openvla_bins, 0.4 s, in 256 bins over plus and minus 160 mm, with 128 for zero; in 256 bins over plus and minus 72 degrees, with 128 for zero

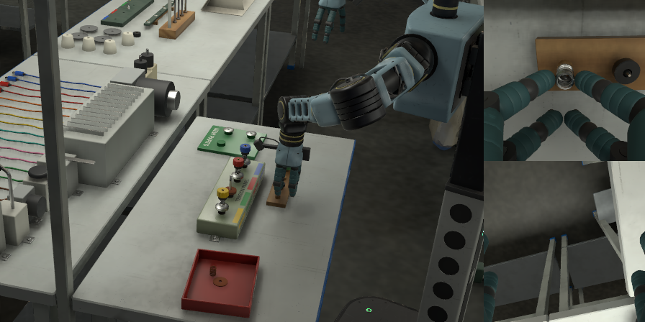R 263 -390 2230, -6 88 47, -48 39 -79, 112, tips 19 -66 131, 19 66 131, -19 66 131, -19 -66 131. L 112 70 1866, -6 88 47, 22 -45 86, 14, tips 18 15 131, 19 -15 131, -19 -9 131, -19 8 131. Base. Camera 981, 6 -88 -47

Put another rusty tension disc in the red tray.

128 128 128 128 128 128 255 128 128 128 128 128 128 128 128 128 128 128 128 95 100 97 128 128 128 90 128 135 128 128 120 128 128 117 128 128 140 128 128 128 128
